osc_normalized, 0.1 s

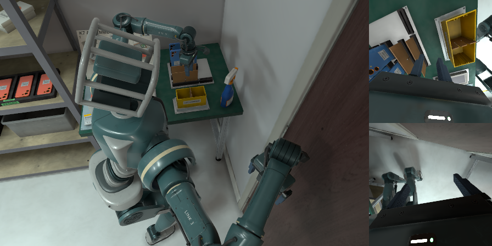R 277 -419 994, 0 0 -100, 0 -100 0, 110. L 437 252 876, 1 0 -100, -84 -55 0, 32. Base. Camera -73 -538 1739, 30 50 -81, 84 -54 -3

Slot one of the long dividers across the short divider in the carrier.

[0.000, 0.000, 0.000, 0.000, 0.000, 0.000, -1.00, 0.022, 0.036, -0.001, -0.001, 0.001, 0.119, 0.41, 0.000, 0.000, 0.000]
